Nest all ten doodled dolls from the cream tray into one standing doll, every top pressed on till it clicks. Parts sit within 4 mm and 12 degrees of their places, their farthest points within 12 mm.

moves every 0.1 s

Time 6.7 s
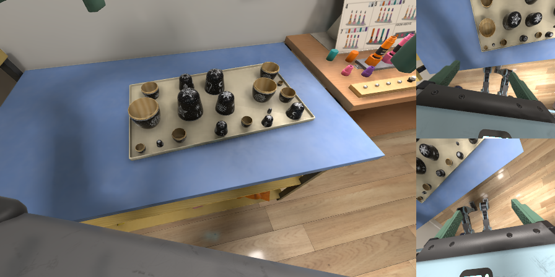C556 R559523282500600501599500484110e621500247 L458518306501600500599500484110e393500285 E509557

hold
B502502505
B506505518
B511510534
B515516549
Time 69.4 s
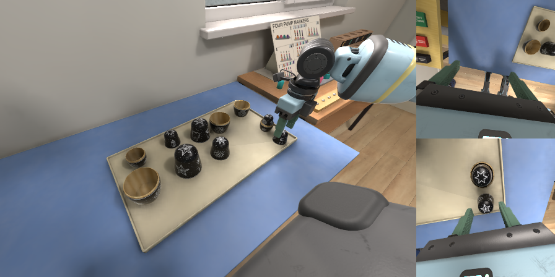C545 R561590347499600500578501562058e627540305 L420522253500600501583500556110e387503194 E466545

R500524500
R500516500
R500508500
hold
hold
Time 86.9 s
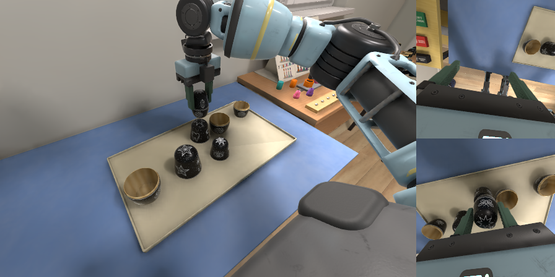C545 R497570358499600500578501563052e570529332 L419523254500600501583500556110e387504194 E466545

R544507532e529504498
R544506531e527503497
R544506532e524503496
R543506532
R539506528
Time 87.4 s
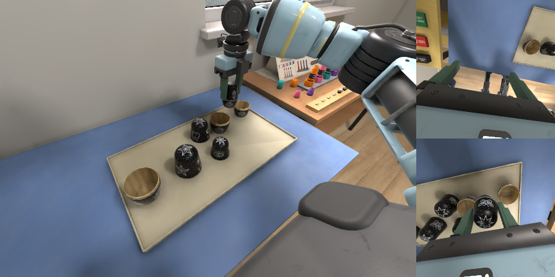C545 R522573376499600500578501563052e584531330 L420522254500600501583500556110e387504194 E466545

R533506523
R523504517
R514502510
R506500504
R501500501
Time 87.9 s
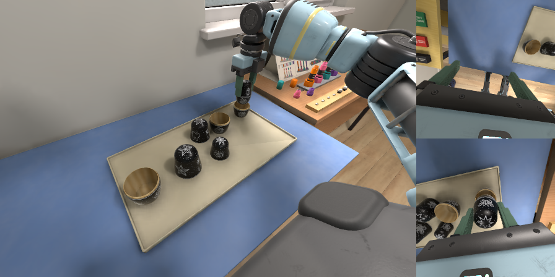C545 R534575384499600500578501563052e588533329 L420522254500600501583500556110e387504194 E466545

hold
hold
R500505500
R499511500
R500518500
R500521500
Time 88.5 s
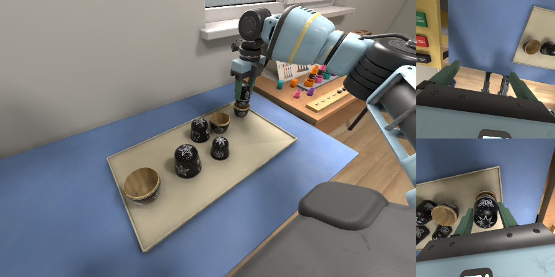C545 R533580384499600500578500563052e588535329 L420522254500600501583500556110e387504194 E466545

R500518500
R500514500e503502499
R500509500
R500505500
R500502500
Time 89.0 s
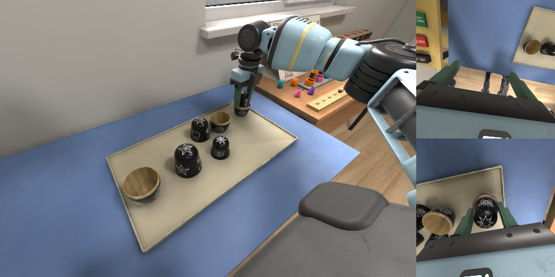C545 R533586384499600500578500563052e589536329 L420521253500600501583500556110e387503194 E466545

hold
R500500500
hold
R500500500500500500510
hold
hold
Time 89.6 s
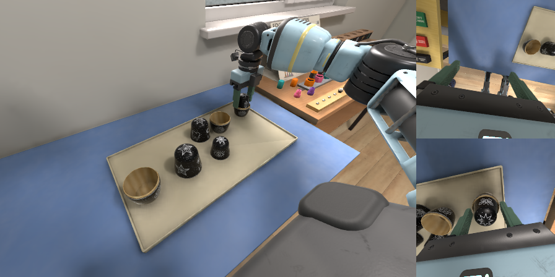C545 R533586384499600500578500563062e589536329 L420522253500600501583500556110e387503194 E466545

hold
R500499500
R500493500
R499485499500500500512
R498475497
R497467493
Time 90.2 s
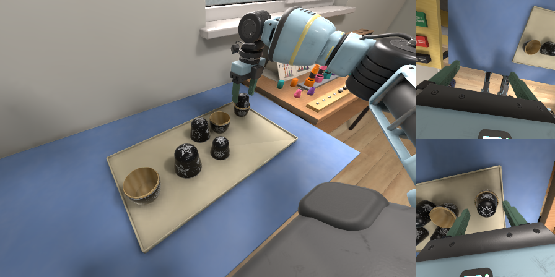C545 R533578383499600500578500563074e588534329 L420522253500600501583500556110e387503194 E466545

R492471482
R486480471
R483493462e510496496
R480503455e509499497
R479509452500500500500e506500498
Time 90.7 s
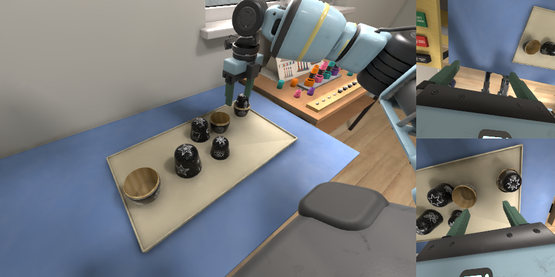C545 R524572364499600501578500563074e592531328 L420522253500600501583500556110e387503194 E466545

R478511452
R478511452
R478511453
R480510458
R484508465500499500500
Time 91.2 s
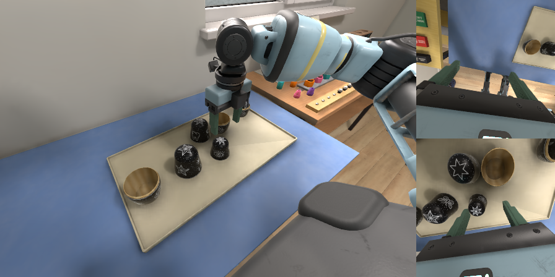C545 R513579339499600501578500563074e590533328 L420522253500600501583500556110e387504194 E466545

R489505476
R493503485e497497501
R497502493
hold
hold
hold
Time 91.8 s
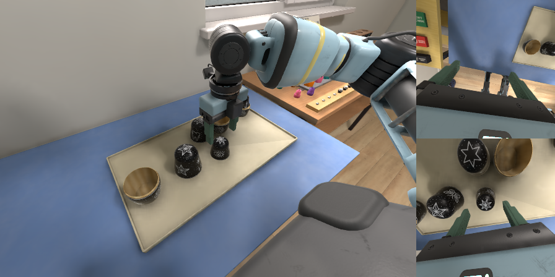C545 R510580333499600501577500563074e588532329 L420522253500600501583500556110e387503194 E466545

R500506500
R500512500
R500521500
R500527501
R500529500
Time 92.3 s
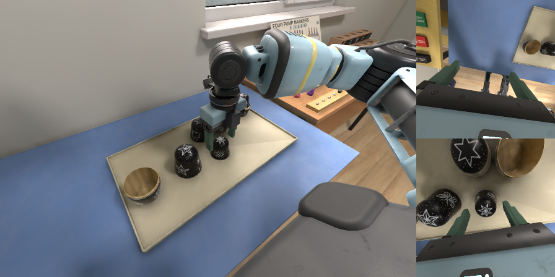C545 R510588333499600501577500563074e588536329 L420522253500600501583500556110e387503194 E466545

R500527500
R500520500
R501512500
R500506500
R500502500
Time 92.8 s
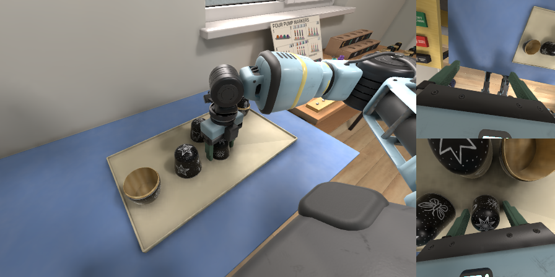C545 R510598333499600501577500563074e588540329 L420522253500600501583500556110e387503194 E466545

hold
R500500500500500500474
hold
hold
hold
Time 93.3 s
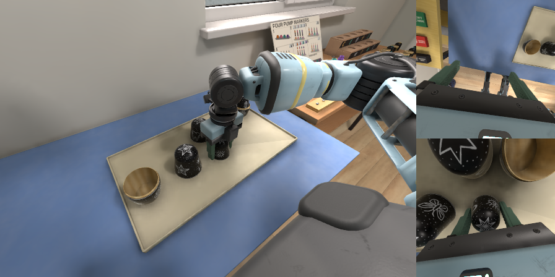C545 R510598333499600501577500563060e588540329 L420522253500600501583500556110e387503194 E466545

hold
hold
R500493500
R501485501e502489499
R502473505e502487499
R504463511e504485498
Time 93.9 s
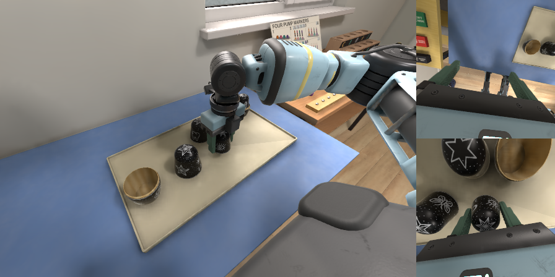C545 R511589335499600501577500563060e589537329 L420522253500600501583500556110e387503194 E466545

R509462520
R514465529
R518475537
R520483544
R521491547
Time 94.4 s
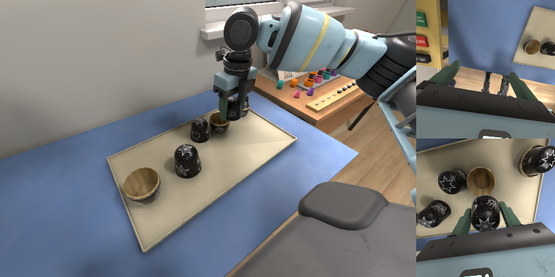C545 R520575354499600500577501563060e592532328 L420522254500600501583500556110e387504194 E466545

R521496547
R521499547e497497501
R521499546
R518499541
R515500535
